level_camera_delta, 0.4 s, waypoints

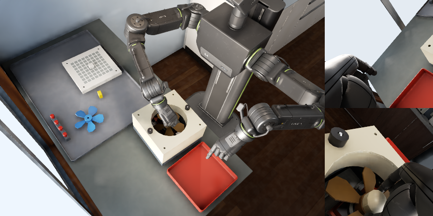R 77 1023 560, -2 100 2, 75 3 -67, 21, tips 12 17 104, 12 62 105, 6 37 53, -8 36 47, -18 35 43. L 240 848 355, 0 100 0, 88 0 47, 61, tips 13 11 103, 13 -89 104, 5 -36 63, -8 -33 56, -18 -33 50. Base. Camera 1138, 4 85 52, 100 -5 0

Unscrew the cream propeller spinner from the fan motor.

R503499501499594499505t501497500i501504500m500499508r500498504l500498504 L501500500500500500501t500500500i500500500m500500500r500500500l500500501 B500500500
